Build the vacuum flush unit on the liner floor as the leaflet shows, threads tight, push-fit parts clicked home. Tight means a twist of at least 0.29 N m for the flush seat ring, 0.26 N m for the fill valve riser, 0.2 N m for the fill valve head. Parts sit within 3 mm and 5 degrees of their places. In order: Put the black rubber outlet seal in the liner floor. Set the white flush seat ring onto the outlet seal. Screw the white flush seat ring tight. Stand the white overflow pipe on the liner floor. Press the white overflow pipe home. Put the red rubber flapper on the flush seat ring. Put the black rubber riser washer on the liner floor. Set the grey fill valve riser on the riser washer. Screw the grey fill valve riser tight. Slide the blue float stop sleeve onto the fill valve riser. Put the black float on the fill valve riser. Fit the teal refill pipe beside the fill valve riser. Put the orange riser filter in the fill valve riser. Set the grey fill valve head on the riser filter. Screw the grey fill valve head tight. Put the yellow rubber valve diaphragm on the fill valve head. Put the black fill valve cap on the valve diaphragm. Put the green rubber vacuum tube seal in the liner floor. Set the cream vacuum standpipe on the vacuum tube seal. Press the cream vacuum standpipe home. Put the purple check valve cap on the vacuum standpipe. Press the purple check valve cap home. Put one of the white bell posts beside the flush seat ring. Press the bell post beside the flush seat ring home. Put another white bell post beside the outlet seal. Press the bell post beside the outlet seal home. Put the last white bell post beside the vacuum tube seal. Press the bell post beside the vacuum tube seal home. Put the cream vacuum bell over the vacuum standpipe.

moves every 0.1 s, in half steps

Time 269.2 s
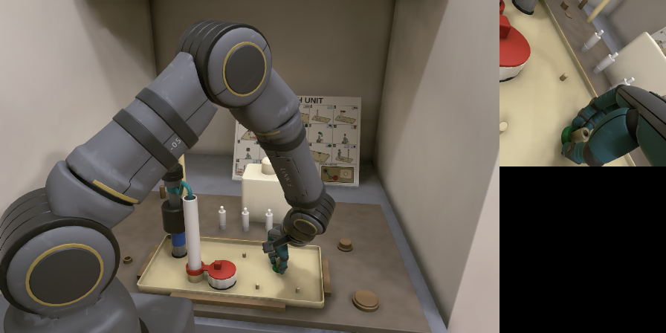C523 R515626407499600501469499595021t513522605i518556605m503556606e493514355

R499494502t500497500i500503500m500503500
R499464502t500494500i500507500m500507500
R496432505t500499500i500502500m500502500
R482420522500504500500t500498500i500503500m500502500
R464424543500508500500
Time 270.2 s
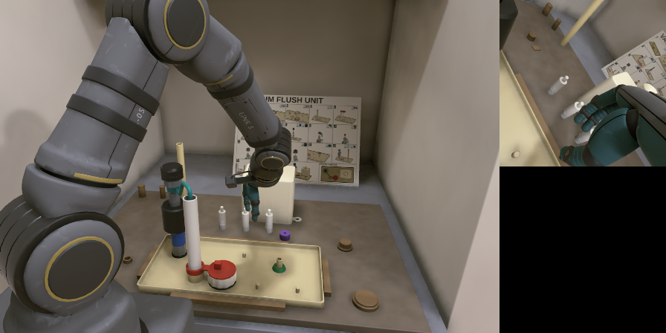C523 R500602427500600499479501598031t512518605i518561606m503561606e476503355

R398410631500518500500
R395418634502516501500
R393424637502516501500
R390432640503514500500
R388440643500514500500
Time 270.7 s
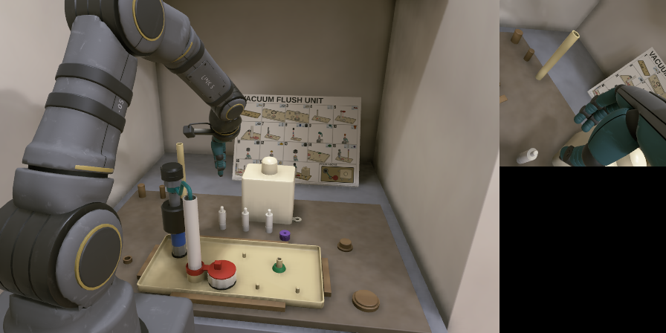C523 R480587452500600499489501599031t512518605i518561606m503561606e463502362

R385448643500512500500
R383454645500512500500
R385462643503510500500
R386470639503510500500
R401482621503508500500
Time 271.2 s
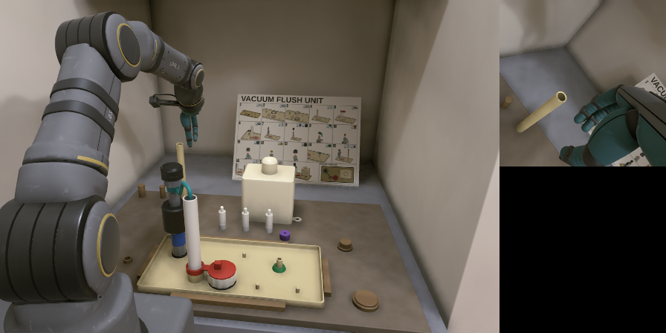C523 R459579479500600499496501600031t512518605i518561606m503561606e451513376

R418494596
R448500561500504500500
hold
R490500512
hold
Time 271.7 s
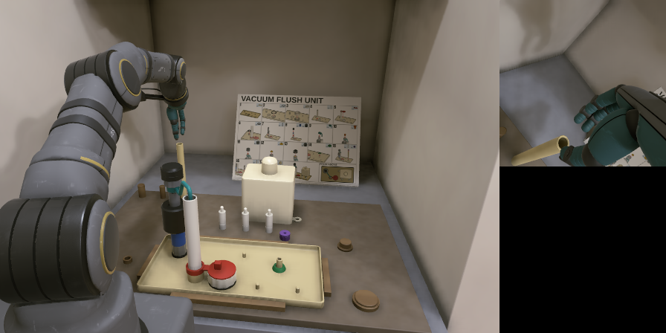C523 R450579489500600499498501600031t512518605i518561606m503561606e447527385

hold
hold
R501518498503500500500
R503538497
R503552497
R503558497
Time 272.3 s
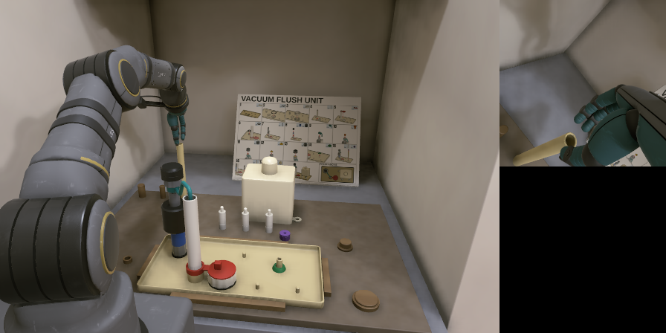C523 R450584489500600500498500600031t512518605i518561606m503561606e446526385

R501558498
R501554498t500504500i500496500m500496500
R500538500t500506500i500494500m500494500
R503522500i500494500m500494500
Rt500505500i500494500m500494500
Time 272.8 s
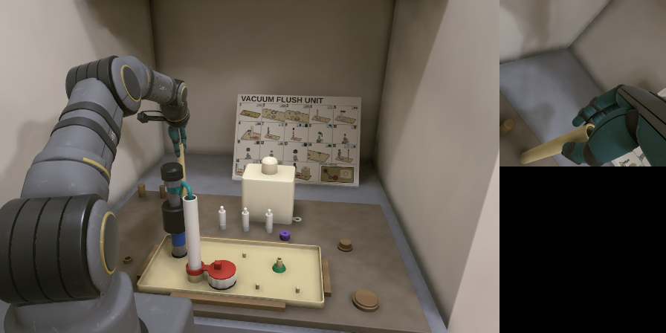C523 R450592489500600500498500600021t513522605i518556606m503556606e446529386

Rt500504500i500494500m500494500
Rt500504500i500494500m500494500
Rt500501500i500493500
Rm501499499
R500500500t501507498i499496498m501497498
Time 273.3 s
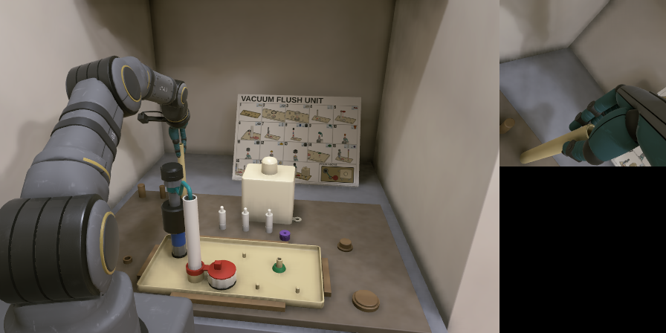C523 R451592489500600500498500600013t513523605i518548606m503550606e446529386

Rt501513496i499495497m501496498
R500494500
R501470498m500495498
R501440498
R501416498
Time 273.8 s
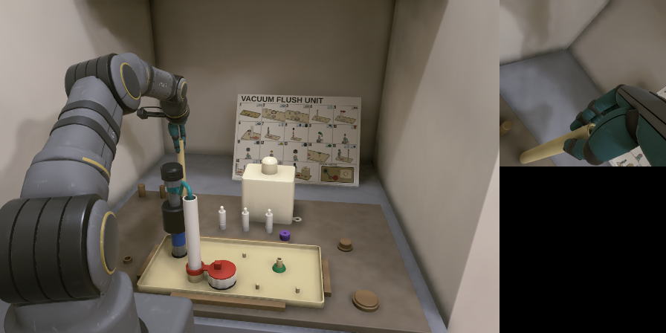C523 R450588489500600500498500600010t513526604i518548605m503550606e446528386

R505408497
R522424479
R544444453e506436461
R573460420500498500500e517410439
R595466394500496500500
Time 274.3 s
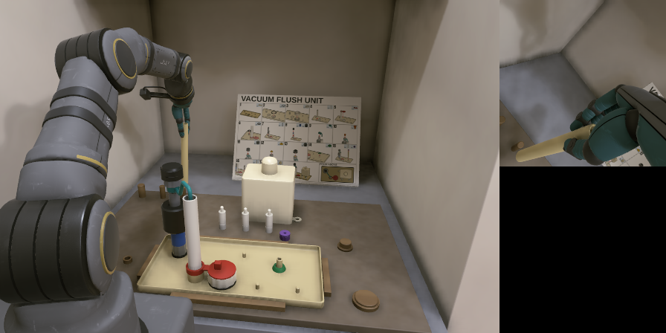C523 R455577484500600500498500600010t513526604i518548605m503550606e447519381

R612468377500496500500
R616470368500494500500t500512497i500494498m500494498
R617472363t500513496m500493497
R617474361499494502500i499493498
R617476361499494502500
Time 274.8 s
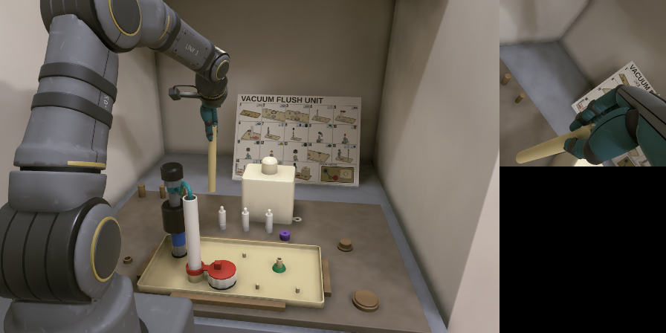C523 R478571458500600501495499600009t513527604i518547605m503550606e456502363

R616480359497492500500
R615486357498492499500
R612494354498492499500
R609506354500492500500
R605520353499490502500
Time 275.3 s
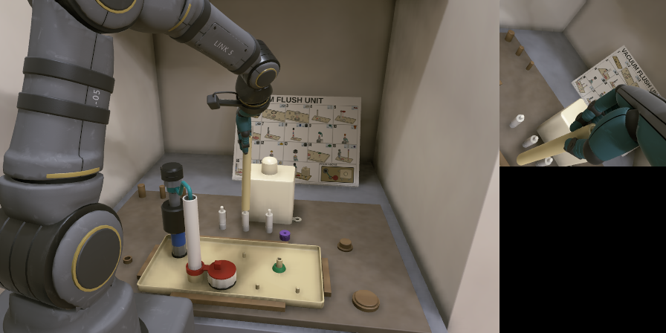C523 R500569431500600501490499599009t513527604i518547605m502550606e461495347

R600538357499490502500
R591554365499490502500
R572564391500492500500
R552568421498494499500t500509497i500497498m501494497
R531552456
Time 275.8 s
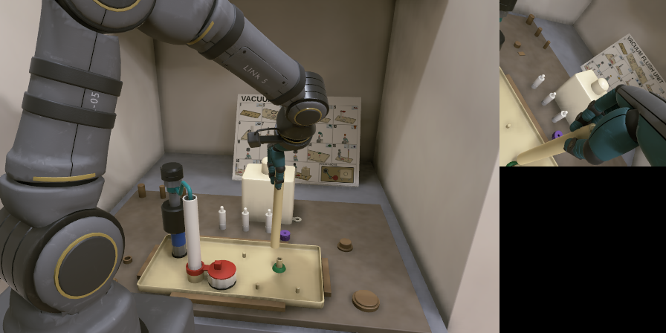C523 R514579409500600501484499599009t513527604i518547605m503550606e465495343

R515532479
R506514492
hold
hold
hold
R497504500502500494500
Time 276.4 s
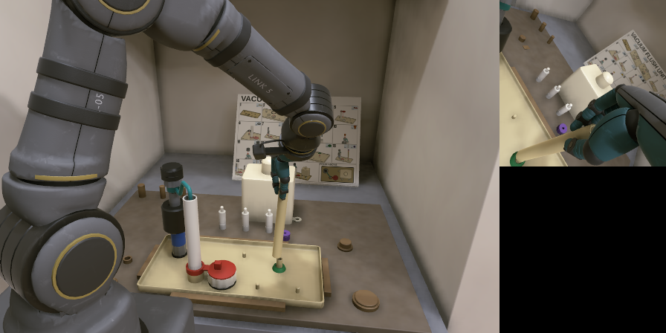C523 R516582407500600500484500599010t513527604i518548604m503551606e467495344

R494508501506500489500
R494508501506500489500
hold
hold
R500500500
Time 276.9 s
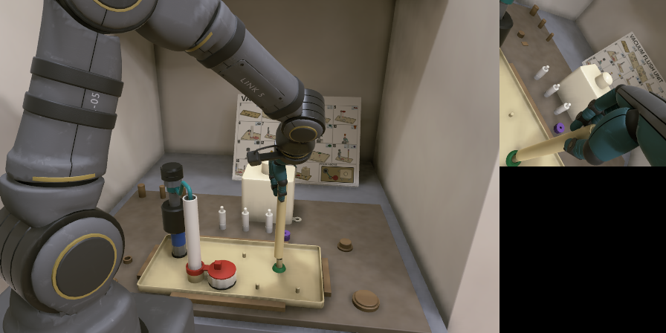C523 R515583407505600503484498599010t513527604i518548604m503551606e466495343

hold
R500500500
hold
R500502500500500497500
R500504500
R499506502
R499508502500500497500
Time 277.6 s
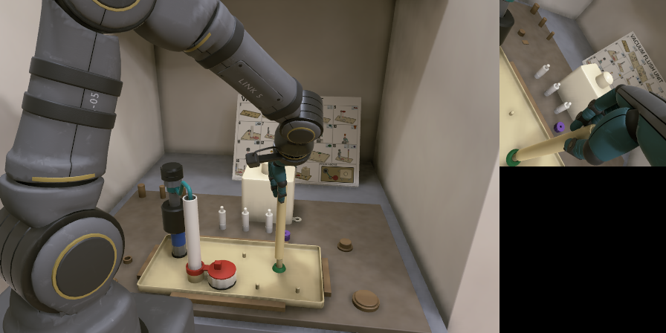C523 R515584407506600503484498599010t513527604i518548604m503551606e466494343

R500512500
R500514500
R502514501
R502514501
R502514501
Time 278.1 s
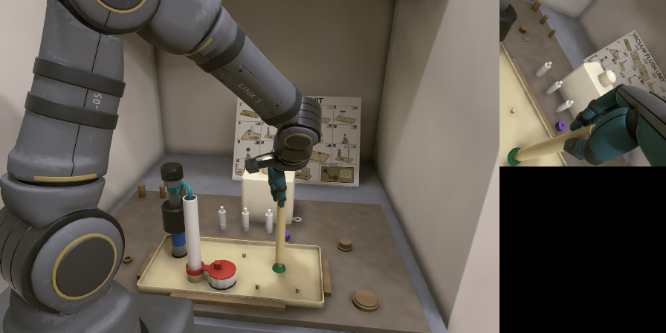C523 R515586407507600503484498599010t513527604i518548604m503551606e466495344

R500514500
R500514500
R500514500
hold
hold
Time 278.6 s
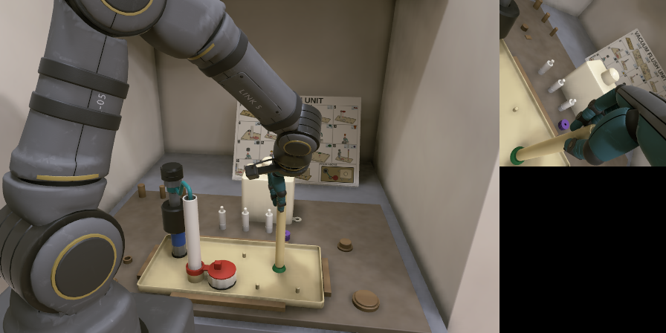C523 R515589407507600503484498599010t513527604i518548604m503551606e467495345

Rt499509498i500497500m501493497
hold
hold
hold
Rt500507498i499498499m500495498
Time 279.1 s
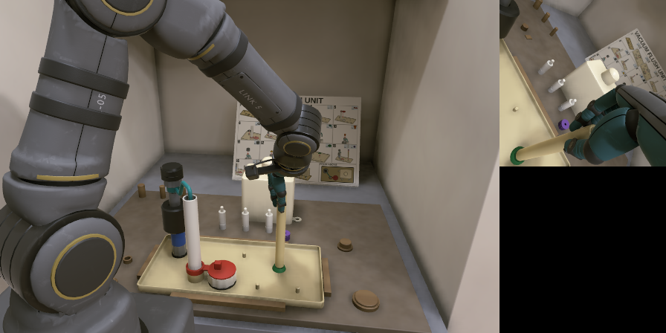C523 R515589407507600503484498599010t512526605i518547605m503551606e467495345

Rt500503499i500500499m500498499
Rt500499500i500501500m500501500
Rt500499500i500501500m500501500
Rt500498500i500502500m500502500
R502496501t500498500i500503500m500502500
R503482503499500504500t500495500i500508500m500506499
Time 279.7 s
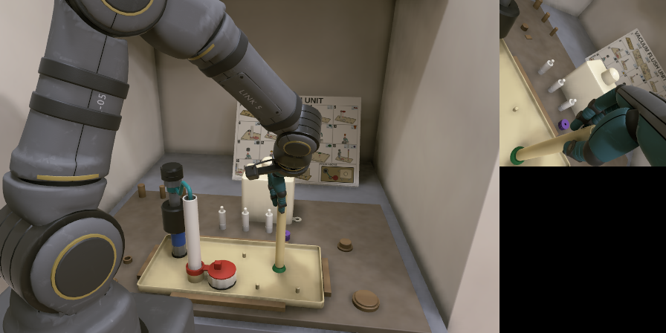C523 R515589407507600503484498599015t512524605i518550605m503553606e467495345

R506462502496500507500t500493500i500511500m500508499
R506448502495500512500t501495500
R506444502494500513500t501506500i499497500m501496500
R504458501i499489500m501488500
Rt500507500m500489500
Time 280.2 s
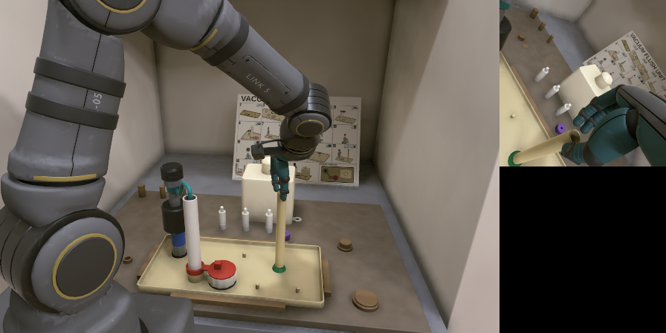C523 R516581407501600501484499599018t513523605i518554605m504555605e466495344

R502488501t500506500i500495500m500495500
Rt500505500i500498500m500498500
Rt500503499i500498500
Rt500507497i500494498m500496498
Rt500501500i501500500m500499500
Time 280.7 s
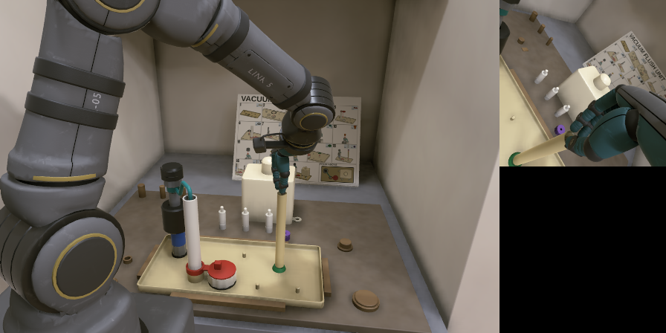C523 R516579407500600500484500599004t513531604i517547605m504548605e466495344

hold
Ri500503501
Rm500501500
R500502500
R500506500
R500510500
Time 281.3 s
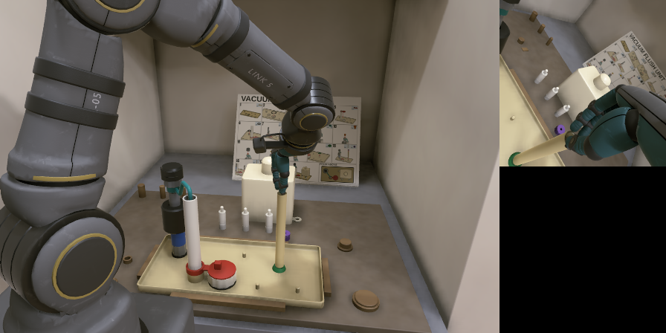C523 R516580407500600500484500599005t513530605i518548605m504548605e466495344

R502512501
R502514501
R500518500
R500522500
R500524500m500502502
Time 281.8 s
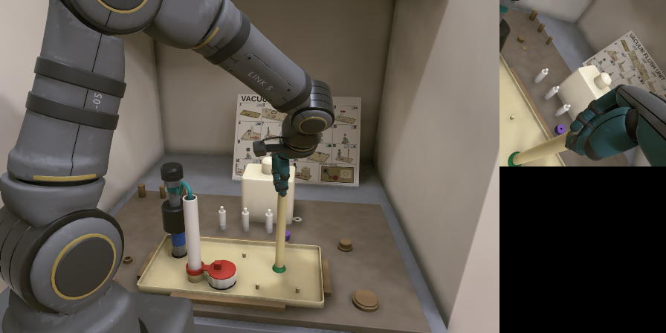C523 R516581407500600501484499599004t513530604i518548605m504547604e467495344

hold
hold
R499524502m499503503
hold
Rt499501500
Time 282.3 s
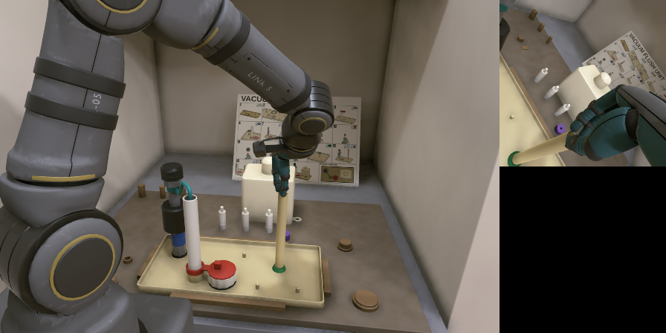C523 R516581407501600501484499599004t513530604i518548605m503546604e467495344

Rm500504504
R500524500m500505504
R500528500
R500534500t500501500m500506504
Rm500506505
hold
Rm500507505
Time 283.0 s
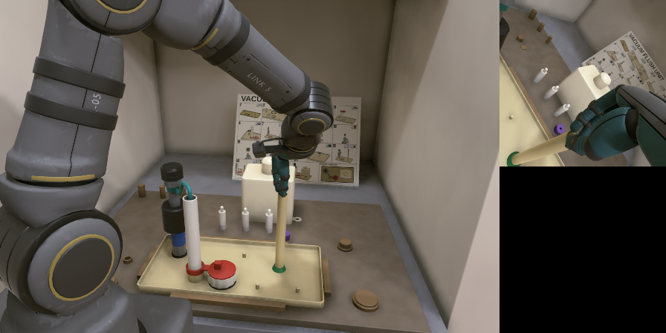C523 R516581407501600501484499599004t513530604i518548605m504546604e467495344

hold
Rm500508505
hold
R498532499m500509506
R500518500499500502500
R500500500500500500500t499497500i500503500m500513506
R502478501t499496501i500504500m500515506
R503458503500502500500i500502500
R512456520500514500500t500493500i500506500m499518503
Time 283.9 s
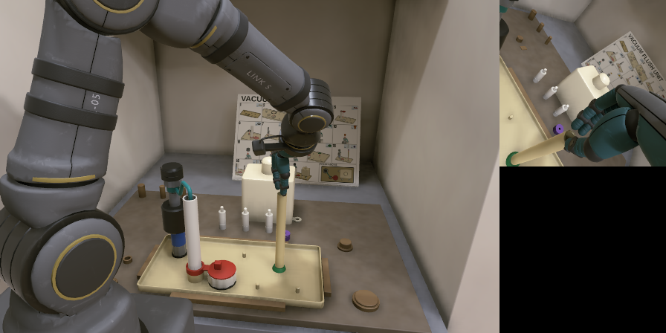C523 R516579407501600501484499599015t512527605i518551605m504558609e466495343

R523468542500532500500t500489499i500511500m500507497
R537494577499556502500t501489499i500511500m500503496
R549518607499578502500m500499497
R548548625499596502500e500534591
R538580627500606500500t500499500e484548617
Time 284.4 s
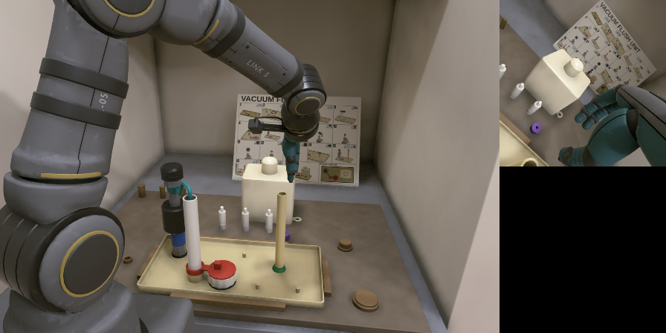C523 R521577418501600500512500599035t513516604i518563605m504564606e466497349

R521616613501612498500e457568641
R503642593501612498500e427596658
R488660568503606497500
R480662546504598495500
R480642525504582493500
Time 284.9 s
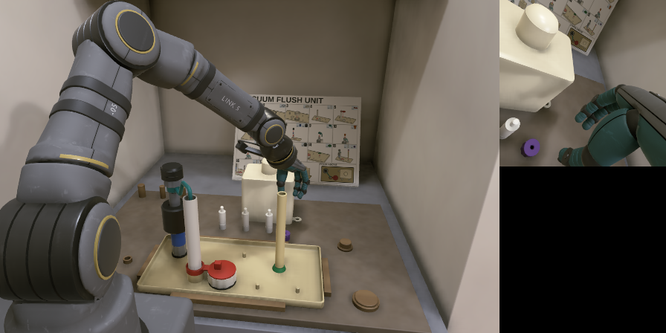C523 R523603437498600498578503563035t513515604i518563605m503564606e455514377

R484612513502564494500
R491572505502542494500
hold
hold
hold
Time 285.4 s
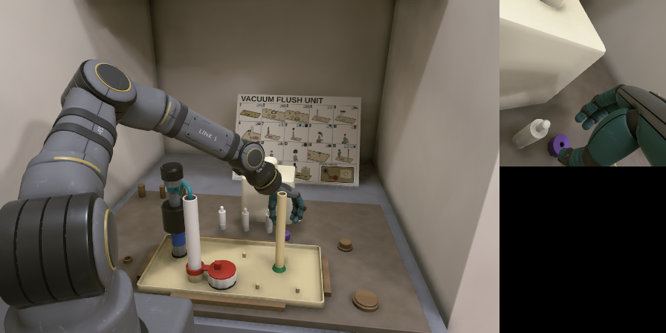C523 R521618439500600500592500538035t513515604i518563605m503564606e443531387

hold
hold
R501518496499500502500
R502536494
R502552494
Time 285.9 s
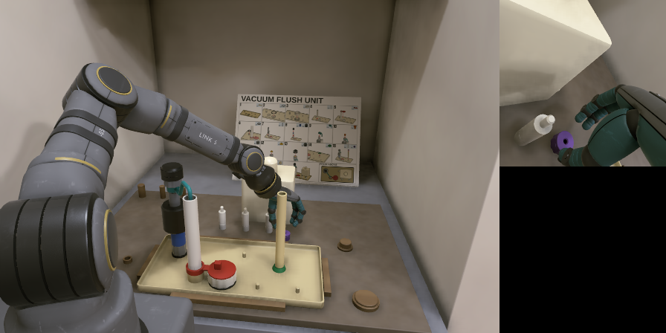C523 R521621438500600500593500538035t513515604i518563605m503564606e443532387

R503554497t500503500i500497500m500496500
R501542498t500508500i500492500m500491500
Rt500512500i500488500m500487500
Rt500511500i500489500m500489499
Rt500502500i500497500m500499499
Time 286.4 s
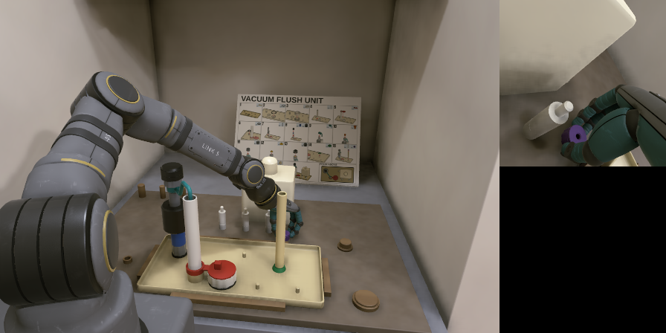C523 R522627438500600500593500538020t513522605i518554606m503554606e445536389

Rt500504499i500499499m500499499
Rt501509497i500497498m500497498
Rt501510497i500495498
R501500498t501511497i499493498m500495498
R500488500
R501470498t500510498
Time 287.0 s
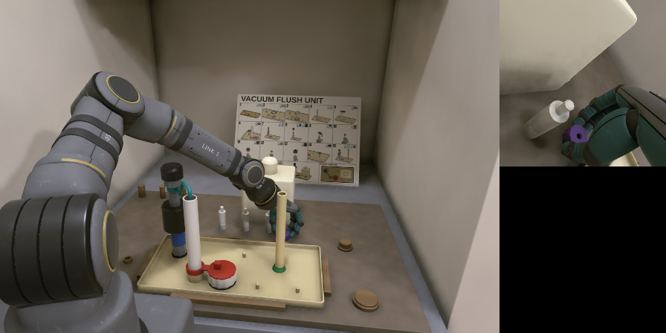C523 R521627438500600500593500538019t513522604i517554605m503554605e445536389

R501432498500496500500m501495499
R501398496500492500500
R500364490500482500500
R501346480500470500500e509382432
R502336466500452500500e534360401
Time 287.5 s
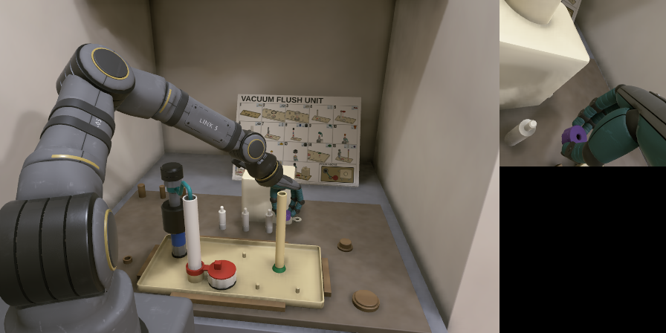C523 R521609437500600500590500544019t513522605i517554605m504554606e444523383

R502338450500436503500e557354374
R502348432500420503500
R502360416500408503500
R493380404500400500500
R484400396501398498500
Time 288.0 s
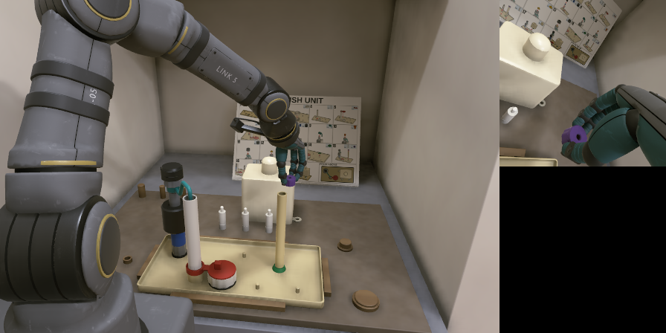C523 R521582425498600499558502581019t513522605i517554605m504554606e457498356

R473432400503408497500
R470466411503422500500
R471506432502448501500
R478532454499470502500
R486534473499486502500i500495499
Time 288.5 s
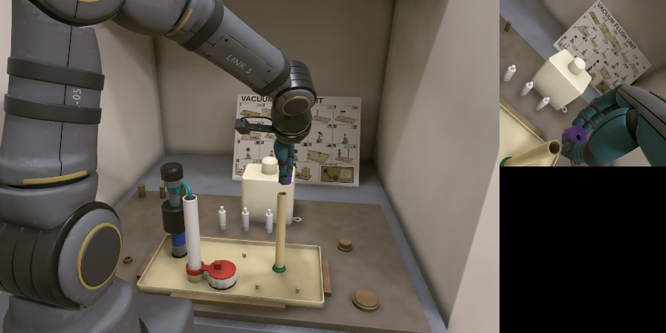C523 R517575409500600500516500599019t513522605i517554605m504554606e460493340

R492524488
hold
R498506499500500500500
R500502500
hold
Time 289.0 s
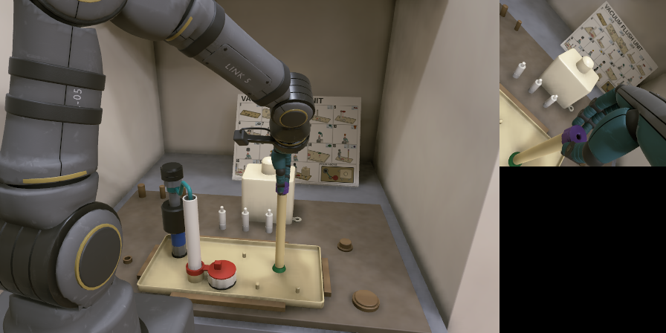C523 R516578407500600500513500599019t513522605i518554605m504554606e460493341

R502500501
R502502504
R501504506
R501508506
R502510504
R502512501
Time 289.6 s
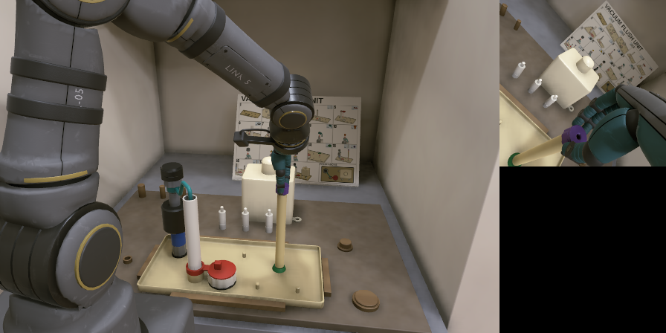C523 R516579408500600500513500599019t513522605i518554605m504554606e461493341

R502512501
R500512500
R500512500
R500514500
R502512501
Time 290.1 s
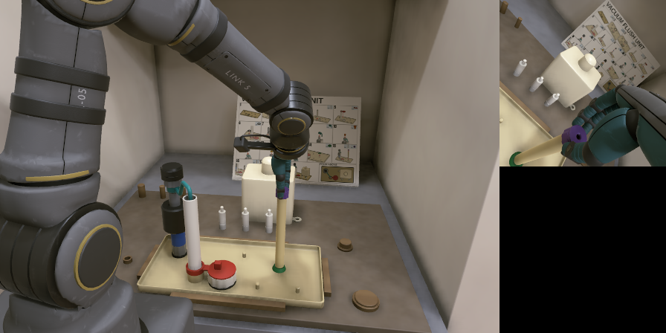C523 R516581408500600500513500599019t513522605i518554605m504554606e461493343

hold
hold
R502502501
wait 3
Rt500505499i500497499m500498499
Rt499500500i500499500m500499500
Rt500499500i500501500m500501500
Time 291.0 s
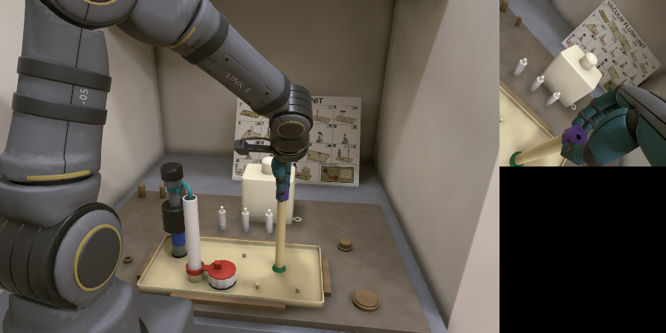C523 R516582408500600500513500599021t513521605i518554606m504554606e462494343

Rt500499500i500502500m500502500
Rt500498500i500503500m500503500
R500498500t500497500i500503500m500503500
R500486500t500496500i500505500m500505500
R498472499t500505500i500496500m500495500
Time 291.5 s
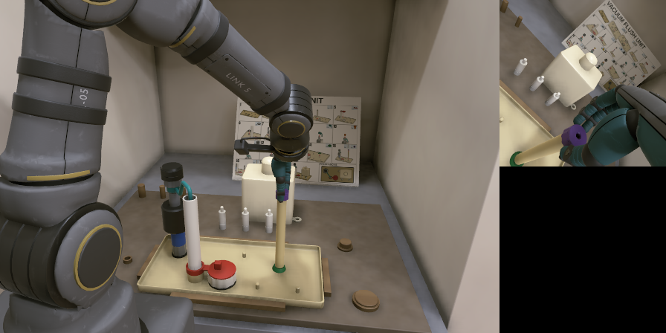C523 R516582408500600500513500599029t513517605i518559606m504559606e461494343

R498472499t500507500
Rt500507500i500494500m500493499
Rt500506500i500494500m500493499
Rt500505500i500494500m500494500
Rt500506500i500494500
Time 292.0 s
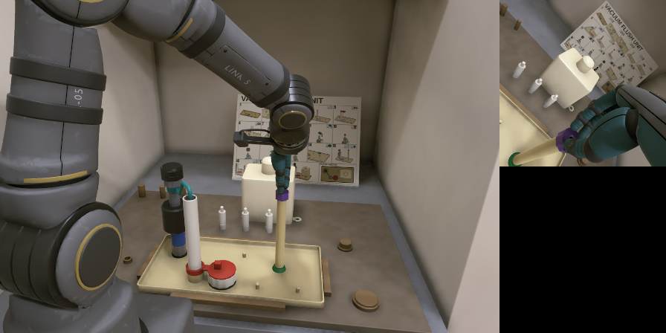C523 R516579407500600500513500599009t513527605i518549606m504548606e460493341

Rt500503499i500498499m500499499
Rt500506498i500495498m500497499
Rt500502500i500499500m500499500
hold
Rm500501500
R502502501
R502504501
